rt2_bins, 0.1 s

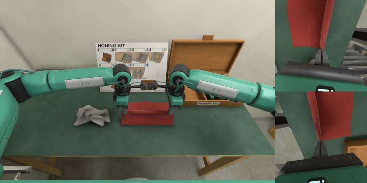R 479 -164 893, -17 0 -99, 98 -2 -17, 3. L 482 64 889, -18 0 -98, -98 2 18, 3. Base. Head 0 48. Camera 133 -1 1434, 66 0 -75, 0 -100 0

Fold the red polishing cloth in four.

0 140 128 122 128 133 129 245 140 128 121 128 133 129 255 128 128 128 128 128
